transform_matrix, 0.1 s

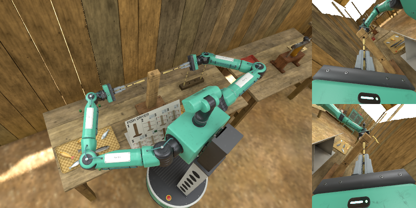R 437 -302 392, 27 96 0, 62 -17 77, 5. L 560 133 389, -27 -96 0, -62 17 -76, 5. Base. Camera -125 609 1481, 35 -42 -84, -69 -72 8
right matrix: -0.741 0.616 0.268 0.437 0.203 -0.174 0.964 -0.302 0.640 0.768 0.004 0.392; gripper: 0.005
left matrix: -0.734 -0.622 -0.271 0.560 0.210 0.172 -0.962 0.133 0.646 -0.764 0.005 0.389; gripper: 0.005
base: 0.000 0.000 0.000

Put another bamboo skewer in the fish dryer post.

right matrix: -0.740 0.617 0.268 0.444 0.203 -0.175 0.963 -0.282 0.641 0.767 0.005 0.390; gripper: 0.000
left matrix: -0.733 -0.622 -0.275 0.555 0.216 0.172 -0.961 0.112 0.645 -0.764 0.008 0.390; gripper: 0.000
